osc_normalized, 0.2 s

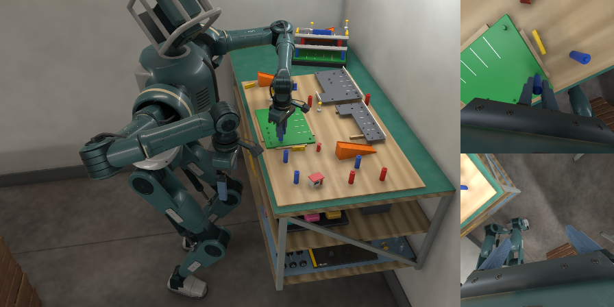R 287 -385 257, 0 0 -100, 0 -100 0, 110. L 376 77 68, 0 1 -100, -41 -91 -1, 17. Base. Camera 506 -1180 1071, -19 73 -66, 97 22 -4

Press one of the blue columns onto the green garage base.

[0.000, 0.000, 0.000, 0.000, 0.000, 0.000, -1.00, -0.002, 0.003, -0.006, -0.003, -0.005, -0.012, 1.00, 0.000, 0.000, 0.000]
